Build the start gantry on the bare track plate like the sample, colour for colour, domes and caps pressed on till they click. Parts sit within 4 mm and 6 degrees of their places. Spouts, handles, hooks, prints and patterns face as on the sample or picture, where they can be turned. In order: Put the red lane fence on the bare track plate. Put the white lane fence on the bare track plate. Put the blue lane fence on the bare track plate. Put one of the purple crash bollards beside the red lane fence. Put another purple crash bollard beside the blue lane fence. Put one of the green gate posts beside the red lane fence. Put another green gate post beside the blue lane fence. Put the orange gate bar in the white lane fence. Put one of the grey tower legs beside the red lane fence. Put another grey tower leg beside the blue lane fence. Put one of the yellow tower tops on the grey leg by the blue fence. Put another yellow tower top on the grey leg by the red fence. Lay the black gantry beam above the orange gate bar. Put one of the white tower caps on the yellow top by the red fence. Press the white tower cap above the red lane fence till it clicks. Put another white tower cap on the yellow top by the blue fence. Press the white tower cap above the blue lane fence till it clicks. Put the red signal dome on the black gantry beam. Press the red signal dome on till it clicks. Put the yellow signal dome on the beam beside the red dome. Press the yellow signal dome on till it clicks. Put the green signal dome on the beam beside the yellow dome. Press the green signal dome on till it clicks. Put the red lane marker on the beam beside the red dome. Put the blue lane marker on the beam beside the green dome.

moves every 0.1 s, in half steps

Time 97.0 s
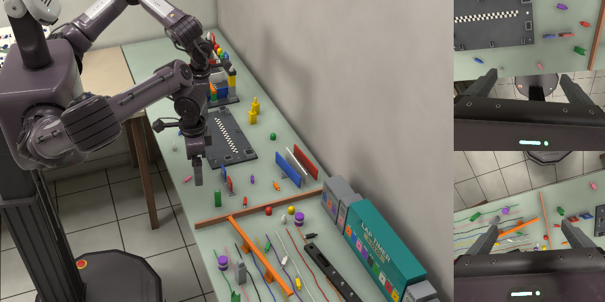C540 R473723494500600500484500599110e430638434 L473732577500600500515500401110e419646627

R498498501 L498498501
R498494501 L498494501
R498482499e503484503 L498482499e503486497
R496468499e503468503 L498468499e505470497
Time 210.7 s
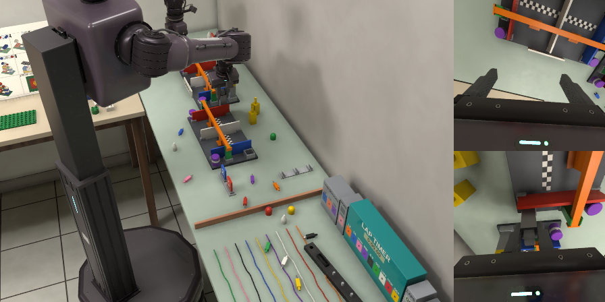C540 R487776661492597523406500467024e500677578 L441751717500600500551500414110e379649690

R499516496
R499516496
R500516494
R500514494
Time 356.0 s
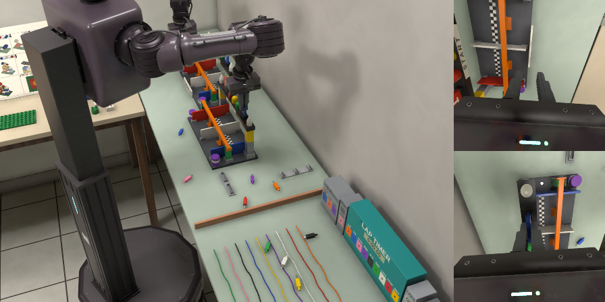C540 R507751604500600500406500467005e520650539 L448751710500600500405500468025e384649689

R497514495
R497516495
hold
hold
R497508497500500500510
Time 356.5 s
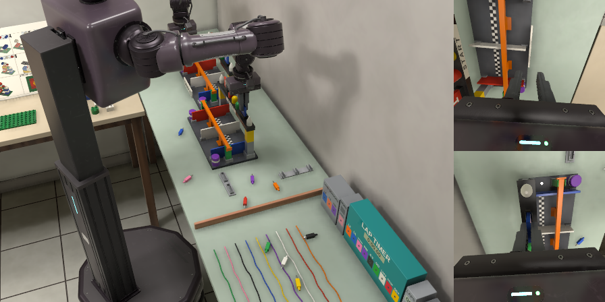C540 R507751604500600500406500467005e520650539 L447751710500600500405500468025e384649689

R497502497500500500509
R499500498
hold
R497498497
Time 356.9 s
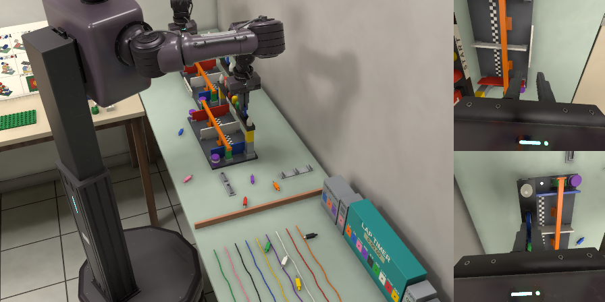C540 R507751604500600500406500467005e520650539 L448751710500600500405500468025e384649689

R497496497
R499484498
R499472496
R499470496
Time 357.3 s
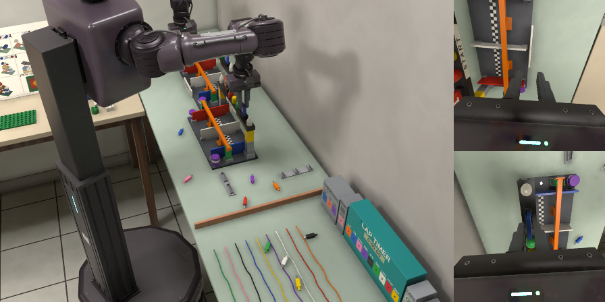C540 R507748604500600500406500467014e520648538 L448751710500600500405500468025e384649689

R501472498502500501500
R501482498
hold
hold
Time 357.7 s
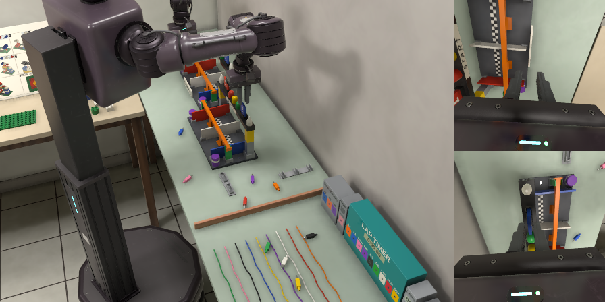C540 R507744604500600501406500467014e520647536 L448751710500600500405500468025e384649689

hold
R498500499500500500486
hold
R499500498
